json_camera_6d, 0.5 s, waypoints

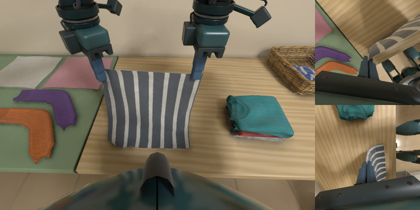R 96 -78 366, -1 67 74, 0 74 -67, 2. L -144 -75 372, -1 68 74, 66 56 -51, 2. Base. Head 0 48. Camera 430, 0 -67 -74
{"right": {"position": [0.096, -0.078, 0.366], "rotation": [1.000, 0.005, 0.006, 0.000, 0.741, -0.672], "gripper": 0.002}, "left": {"position": [-0.144, -0.075, 0.372], "rotation": [0.755, -0.478, 0.449, 0.656, 0.560, -0.506], "gripper": 0.002}, "base": [0.000, 0.000, 0.000], "head": [-0.002, 0.839]}

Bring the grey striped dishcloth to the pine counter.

{"right": {"position": [0.097, -0.087, 0.466], "rotation": [1.000, 0.002, 0.003, 0.000, 0.742, -0.670], "gripper": 0.000}, "left": {"position": [-0.145, -0.082, 0.473], "rotation": [0.687, -0.527, 0.500, 0.726, 0.510, -0.461], "gripper": 0.001}, "base": [0.000, 0.000, 0.000], "head": [-0.001, 0.839]}
